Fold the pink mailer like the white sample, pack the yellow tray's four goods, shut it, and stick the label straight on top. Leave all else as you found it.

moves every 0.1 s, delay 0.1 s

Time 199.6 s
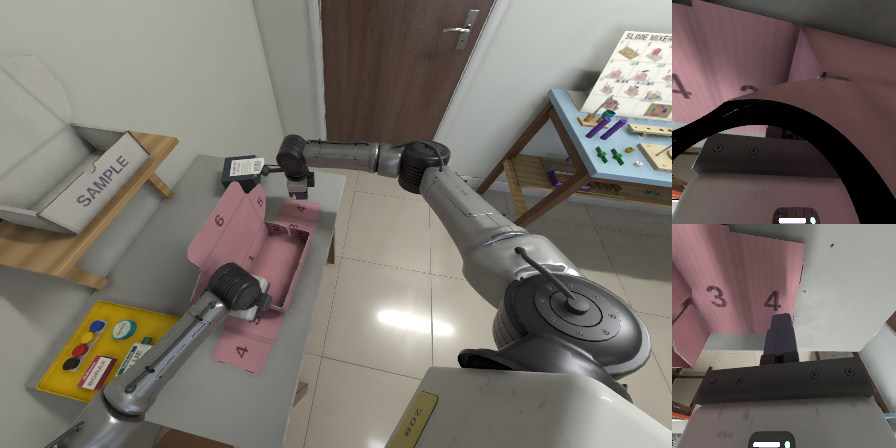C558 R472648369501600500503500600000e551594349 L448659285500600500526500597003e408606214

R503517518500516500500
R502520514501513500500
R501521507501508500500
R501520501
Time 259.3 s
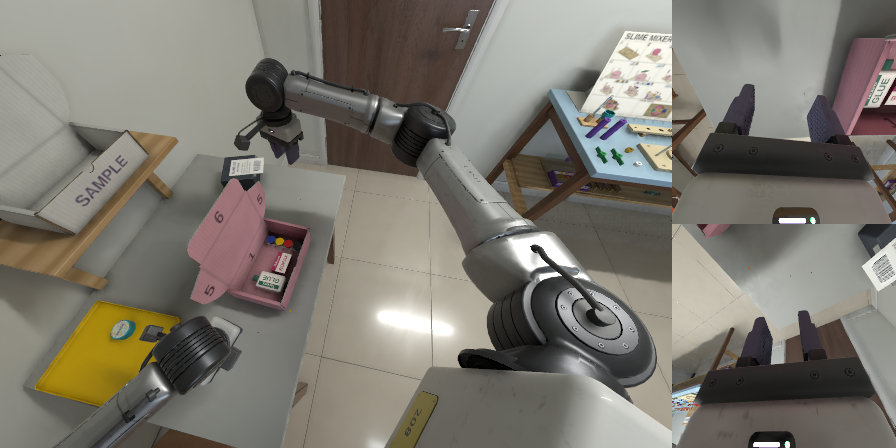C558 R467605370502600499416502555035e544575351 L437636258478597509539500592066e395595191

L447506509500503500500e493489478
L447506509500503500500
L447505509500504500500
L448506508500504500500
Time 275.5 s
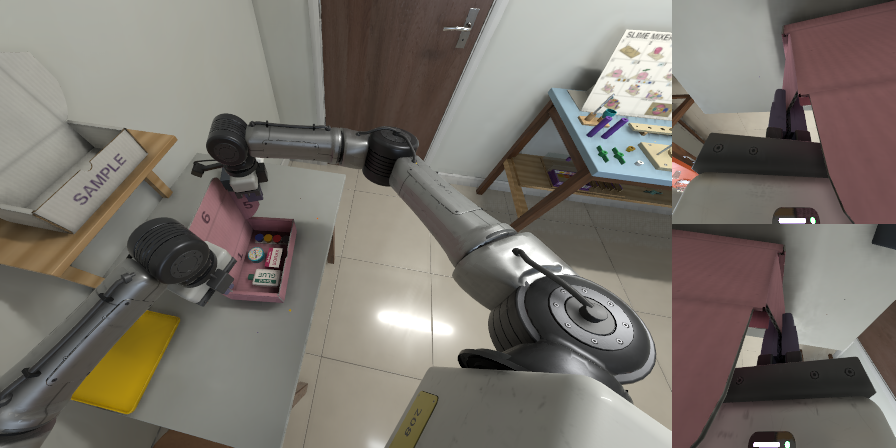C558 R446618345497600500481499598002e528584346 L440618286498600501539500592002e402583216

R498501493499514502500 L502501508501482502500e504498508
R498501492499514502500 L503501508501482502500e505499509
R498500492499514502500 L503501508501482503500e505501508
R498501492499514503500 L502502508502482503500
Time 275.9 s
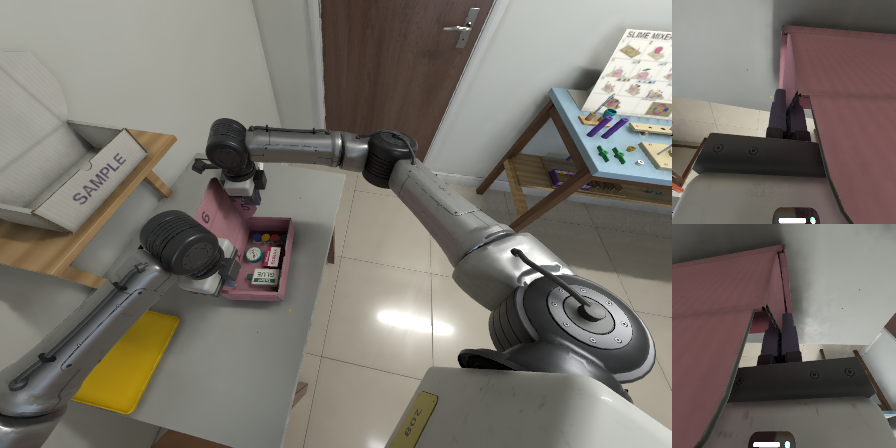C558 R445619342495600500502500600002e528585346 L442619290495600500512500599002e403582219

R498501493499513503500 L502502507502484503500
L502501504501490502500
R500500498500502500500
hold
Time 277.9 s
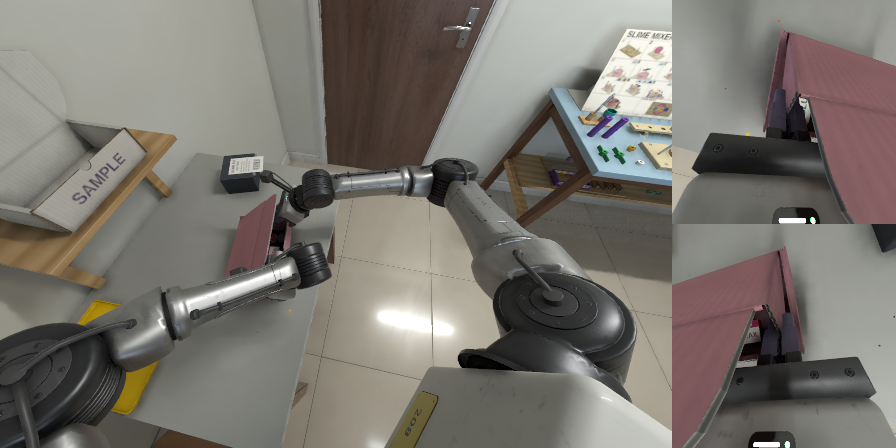C558 R455635341426567500506506600002e571604345 L453634292427568501496495600002e427570247

hold
R500501499500500499518 L500501500
hold
hold
hold
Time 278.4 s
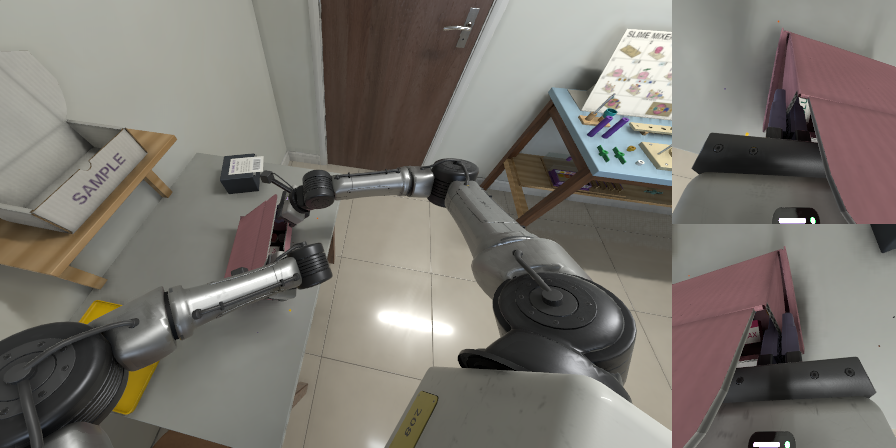C558 R455636341426567501506505600002e571604345 L453634292427568501496494600002e427570247

hold
hold
R502499501
R513489501501499499500
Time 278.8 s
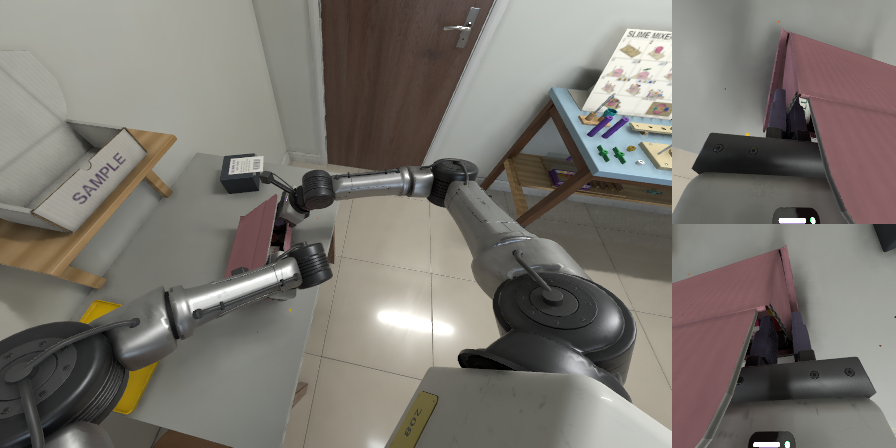C558 R455636341426568500505505600020e571604345 L453634292427568501496494600002e427570247

R525476500501498499495
R532468497502498497500
R534465492502498495500
R534463488502498493500
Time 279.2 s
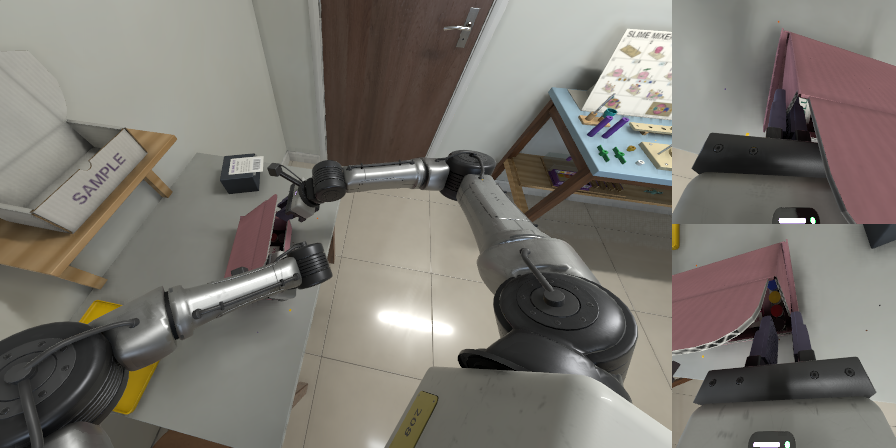C558 R464627340428569500504503600020e579598346 L453634292427568501496495600002e427570247

R531462486502498492500
R512465480501498490500
R491469472500499487500e463490511
R476474468500499487500
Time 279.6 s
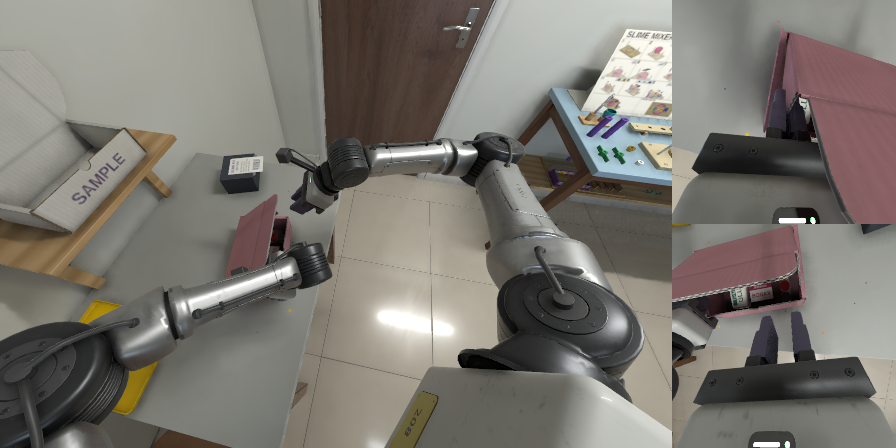C558 R475611333437577500501500600020e584588348 L453634292427568501496495600002e427570247

R472480470500500488483
R476495480500500491500
R483508491500500494500 L500501500500500500518
R492510497
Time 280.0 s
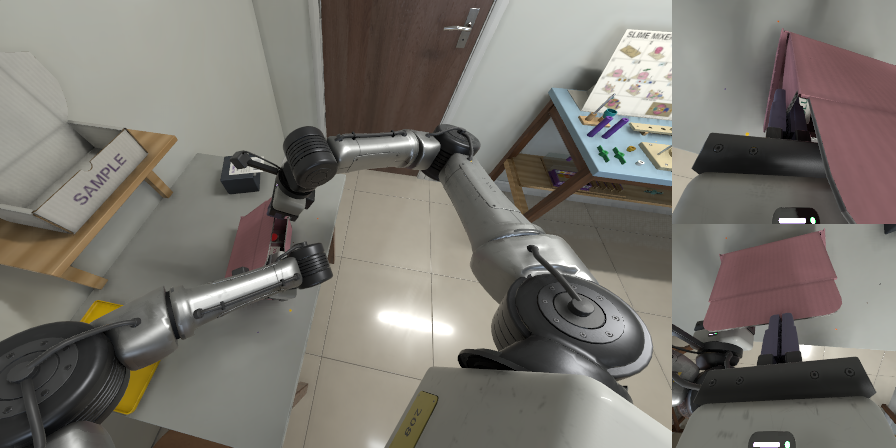C558 R465604322451587500501500600000e561587351 L453635292427568501496495600002e428570247

hold
L501500500
hold
hold
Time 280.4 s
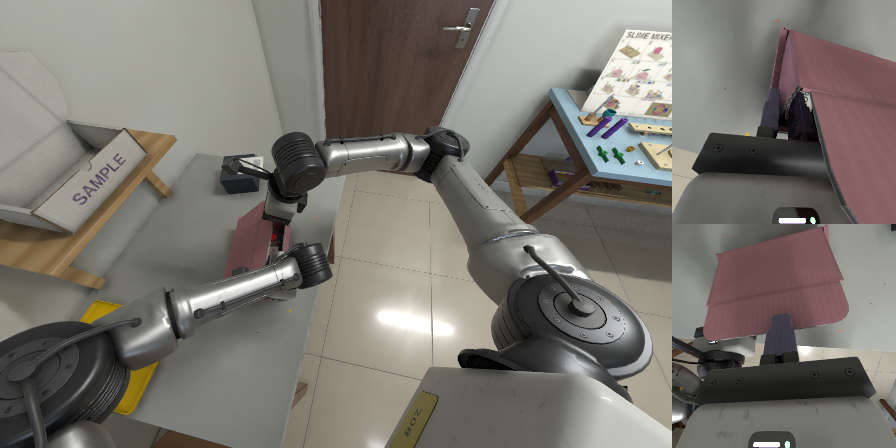C558 R463606321453588500501500600000e557588351 L453635292427568500496495600019e427570247

L502498500
L515490499499501500500e508492507
L526483496498502499500e516480511
L523487481498507495500e501479500
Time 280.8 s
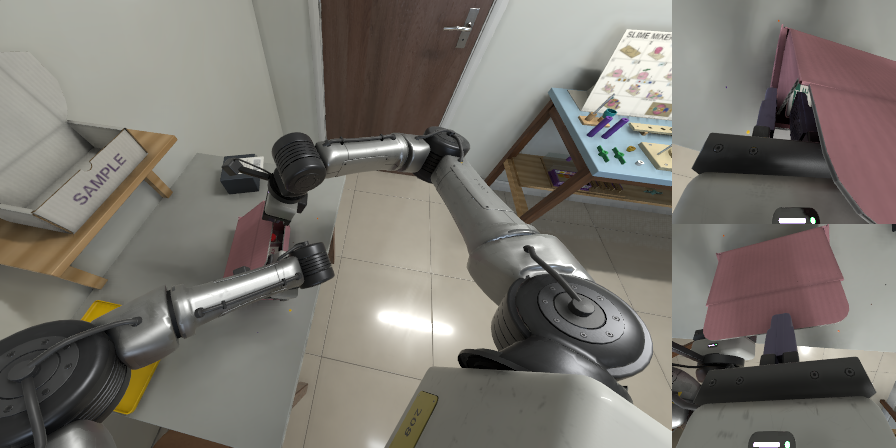C558 R463606321453588500501500600000e558588351 L456633292427568501496495600020e429569248

L512495465497512491500e484479487
L502500459496514490500e477478481
L497500464496514489480e476482478
L488503477496515490500e471490473
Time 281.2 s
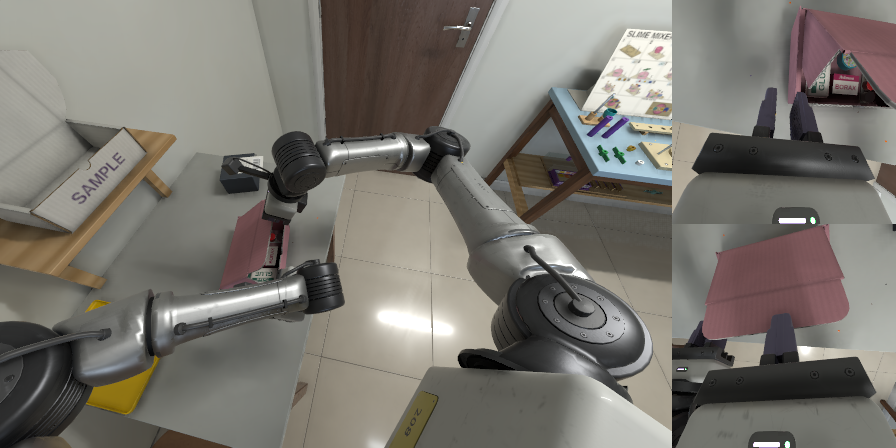C558 R463606321453588500501501600000e558588351 L462629280435576508511499599020e425559245

L478505488495515491500e469494469
L472505496495516492500
L469506500495516493500
L468506501495516493500
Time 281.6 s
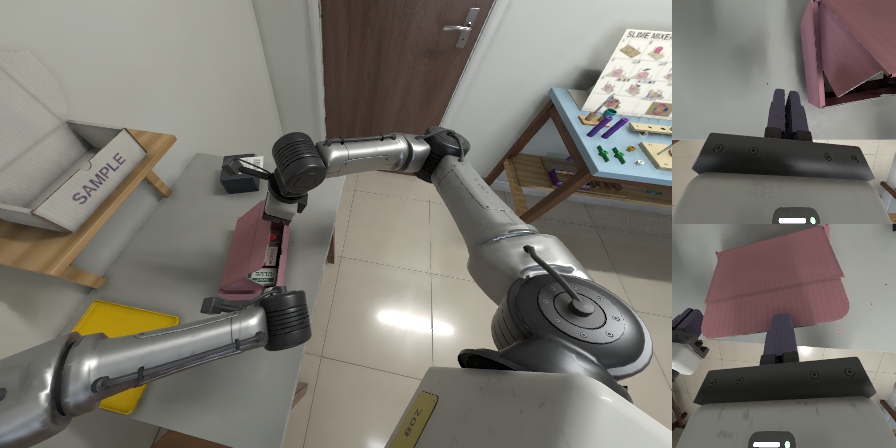C558 R463606321453588500501501600000e558588351 L454631273449584516534502594000e413555232

L468505502495516492500
L468505502495516492500
L468506501496516493500e483496468
L468506501496516493500
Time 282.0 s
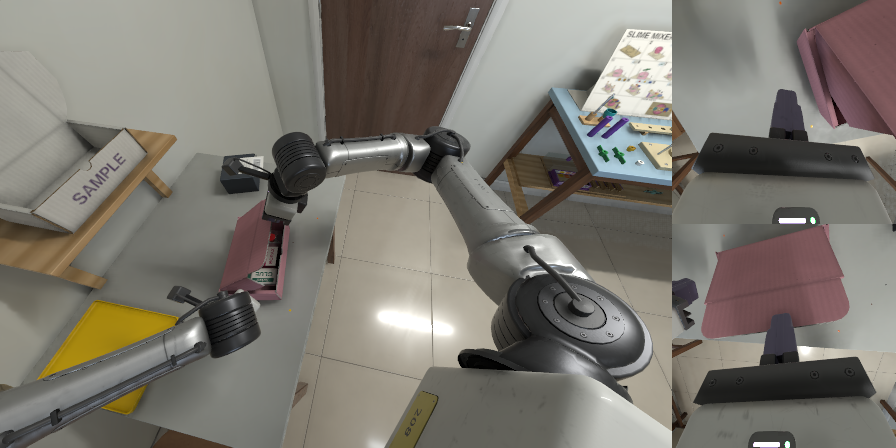C558 R463606321453588500501501600000e558588351 L440633274464591520556504583000e402555216

L468505501495517493500
L470506502495517493500
L473506505495516494500
L480506513495517495500
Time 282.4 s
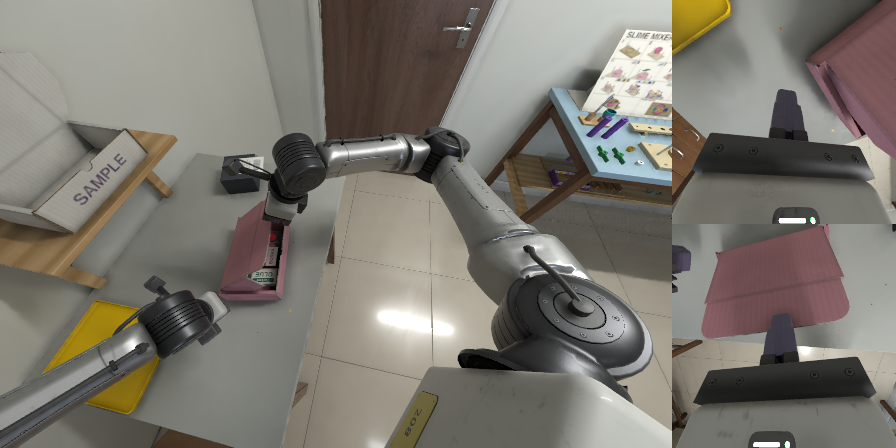C558 R463606321453588500501501600000e558588351 L427636275479595521575502566000e396555204

L487507521494517495500
L495508528494517497500
L500508533494517498500
L502508535493518498500
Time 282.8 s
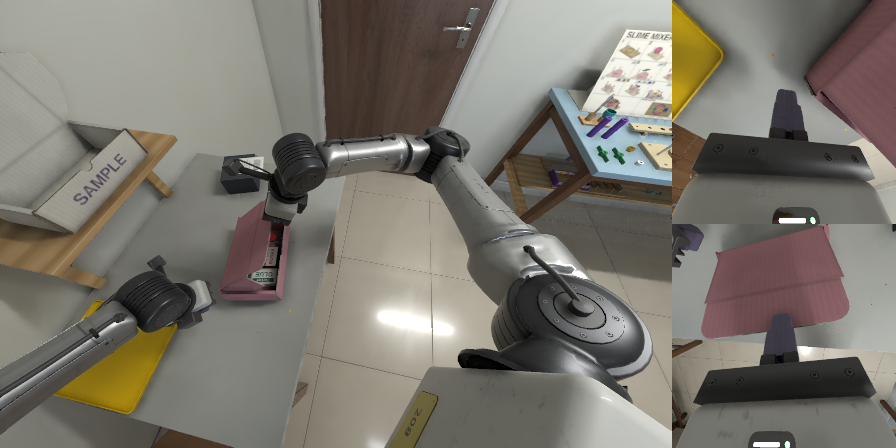C558 R463606321453588500501501600000e558588351 L420639283490598516589501545000e397558207

L501508535493518498500e517512534
L501508535494517498500
L501508535494517499500
L502509535494516499500
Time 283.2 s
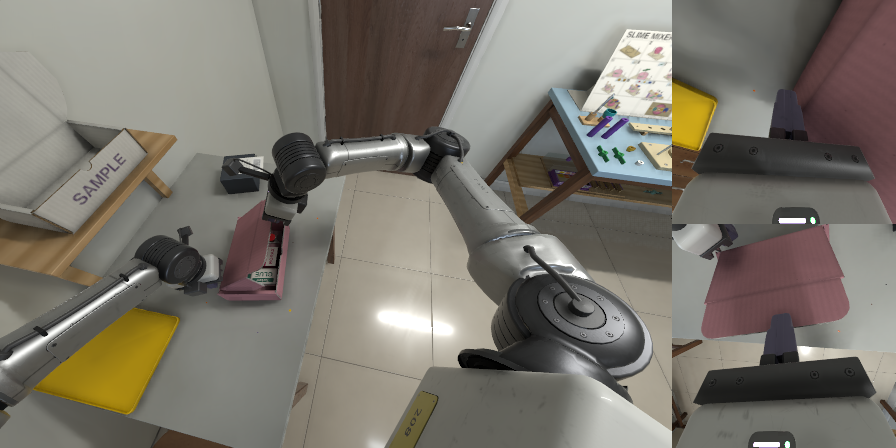C558 R463606321453588500501501600000e557588351 L421643298497600508598501520000e404564222

R501502500 L504510535495514499500
R503505500500500501500 L508511531497509499500
R506509500500500502500 L510511525499504500500
R507513500500500504500 L507507514
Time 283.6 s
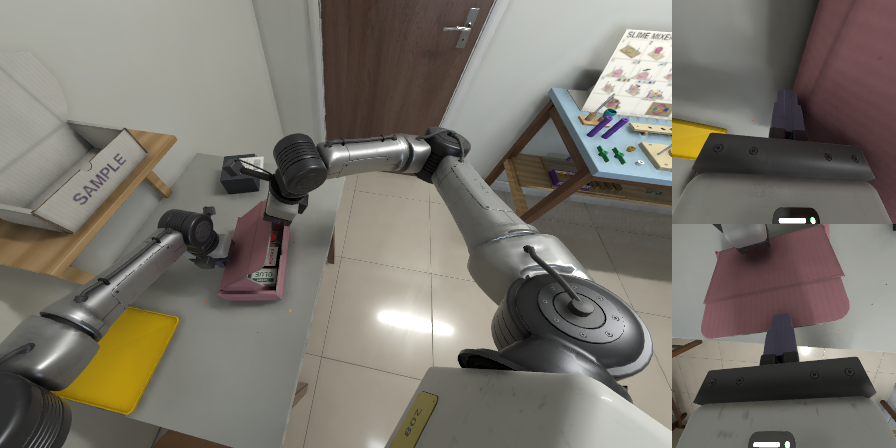C558 R464607321452588500501501600000e559588351 L423647313500600500600500500000e416573236

R507518499500500506500
R505522499500500508500
R503525499500500509500
R498527499500500508500
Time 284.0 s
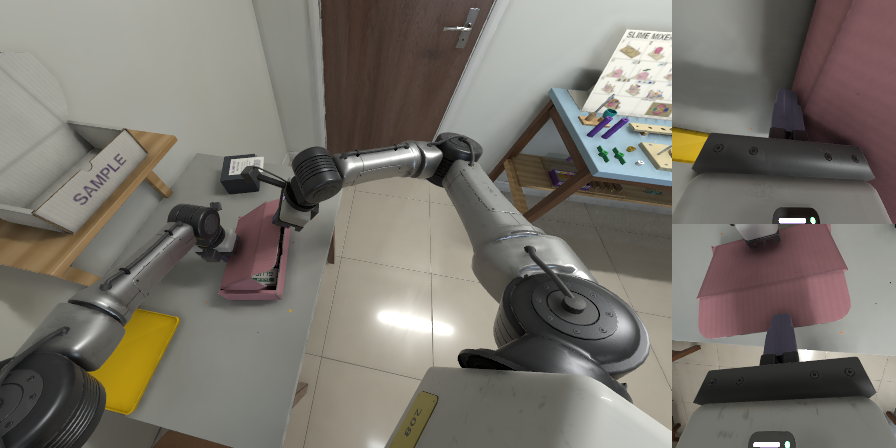C558 R467612321445584500501500600000e567591350 L423648317500600500600500500000e419575239

R495526499500500506500
R491524499
R489522499
R488516499500500499500
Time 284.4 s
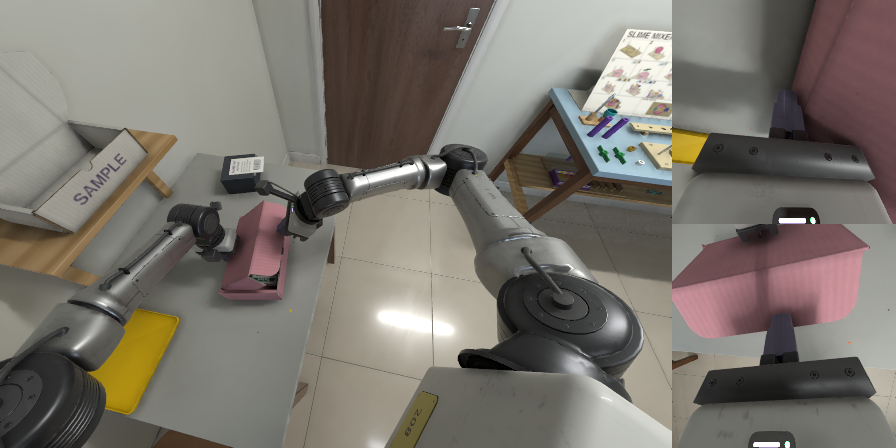C558 R467623321439579501501500600000e571597348 L424648317501600501600499499000e419575239

R489510499500500497500
R490507499500500495500
R491505499500499494500
hold
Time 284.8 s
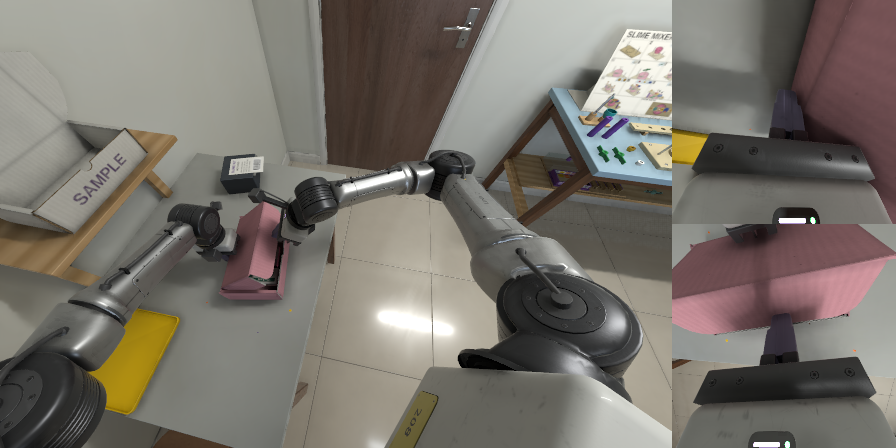C558 R462628321444583501501500600000e564600347 L424648317501600501600499499000e419575239

R498501499
hold
hold
hold
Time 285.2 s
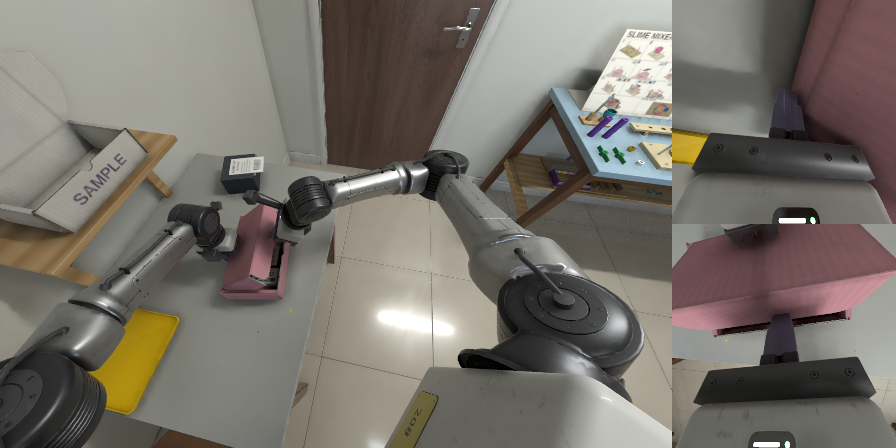C558 R461628321445584500500500600000e563600347 L424648317501600501600499499000e419575239

R500506500500500498500 L502506499
R501511500500500496500 L502510499
R503513500500500494500 L503513499
R504514499500500493500 L503513499e504503504
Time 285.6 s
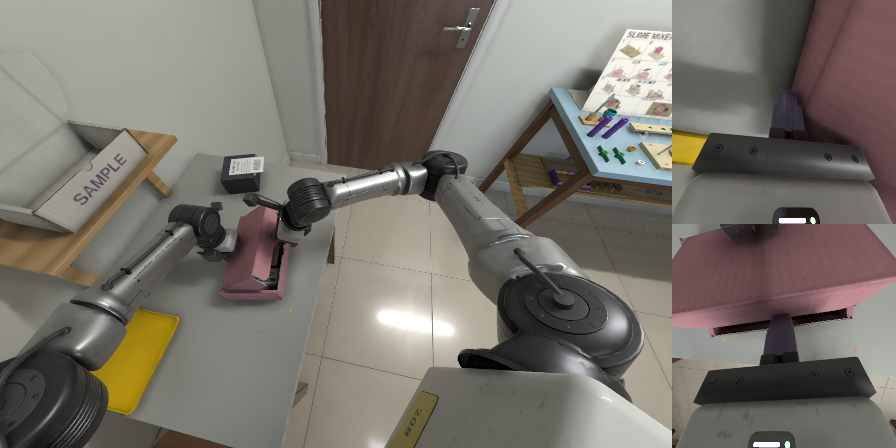C558 R462630321448585500500500600000e563600347 L424649317501600501600499499000e419576240

R505514499500500492500e493499500 L503513498
R506514499500500491500e492497501 L503513498
R505513500500501491500e492498501 L503513498
R506511499500500492500e493500500 L503512498
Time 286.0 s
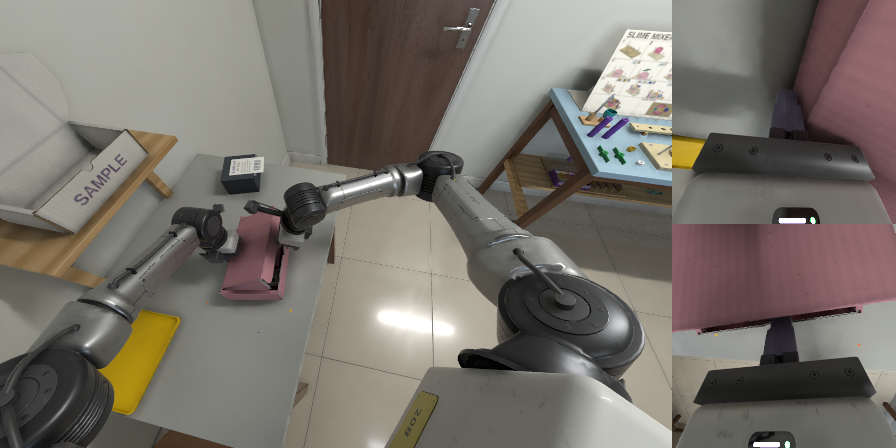C558 R464636321458591500500500600000e561600347 L424652317501600501600499499000e420577240

R509505499500500495500 L503512497
R513499501500500498540 L503513497
R516492506502498501540 L502514497
R517486512504495503540 L502513498
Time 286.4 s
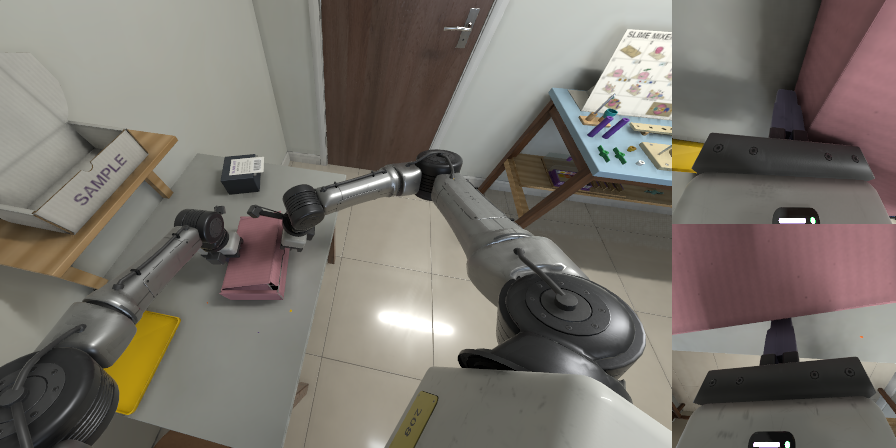C558 R467639321465594500500500600000e561600348 L424654317501600501600499499000e421578240

R510487521507491505540 L501513498
R501490528510488507540 L501511498
R495492531511487508540
R494493531510487508533 L501504497
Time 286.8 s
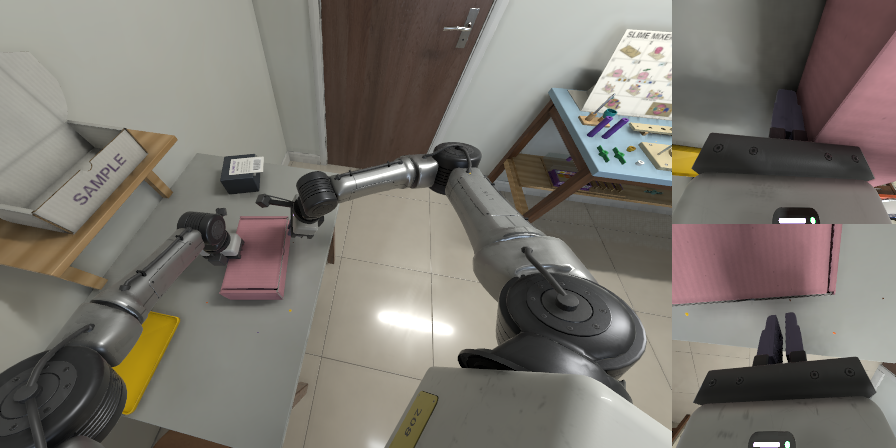C558 R471633330458591505488489599013e569595349 L424656317501600501600499499000e421580241

R494493531510487508500 L500487497
R494493530511487509500 L498466498
R493493530511488509500 L497453499500500501500
R493493531511488508500e505498499 L501454500e494468496
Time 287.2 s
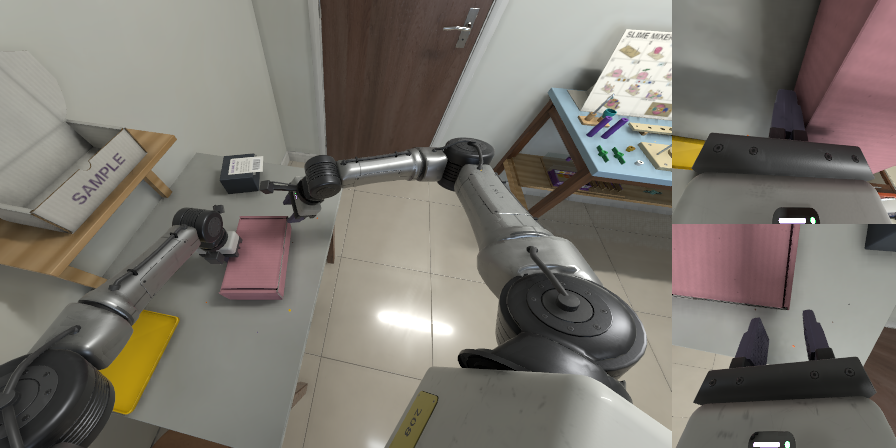C558 R468630344446584509471472592046e574593349 L424649317500600500600500499000e419575240

R494493531511487508500e507495500 L519468500
R495495530510487508500 L538483500
R498497530511488508500 L548492500
R499500530512488507500 L549495500
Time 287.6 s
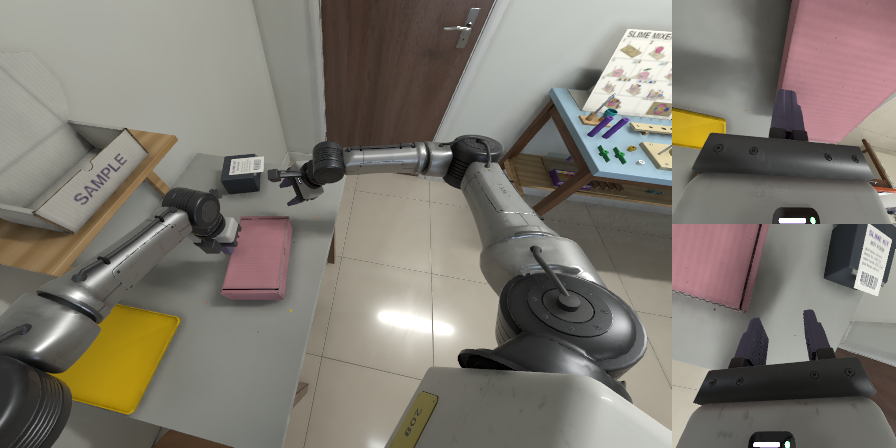C558 R465627357434575510460454579046e577591349 L432635317500600500600500499000e419565239

R500503531512487507500 L548496499
R501506531512487507500 L545499499e515494513
R503507531513488507500 L529511500e512500510
R503507531513489506500 L512522500e507512507
